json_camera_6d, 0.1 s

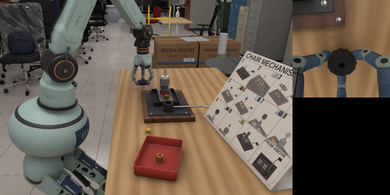R -18 -81 1272, 0 92 39, -86 -20 47, 45, tips 0 -29 146, 27 16 146, -26 16 146. Base. Camera 1304, 0 -92 -39
{"arm": {"position": [-0.018, -0.081, 1.272], "rotation": [-0.511, 0.338, -0.791, -0.860, -0.203, 0.468], "gripper": 0.045, "thumb": [0.000, -0.029, 0.146], "index": [0.027, 0.016, 0.146], "middle": [-0.026, 0.016, 0.146]}, "base": [0.000, 0.000, 0.000]}

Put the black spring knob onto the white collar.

{"arm": {"position": [-0.002, -0.114, 1.227], "rotation": [-0.434, 0.353, -0.829, -0.901, -0.173, 0.398], "gripper": 0.030, "thumb": [0.000, -0.013, 0.140], "index": [0.006, 0.003, 0.136], "middle": [-0.006, 0.004, 0.136]}, "base": [0.000, 0.000, 0.000]}
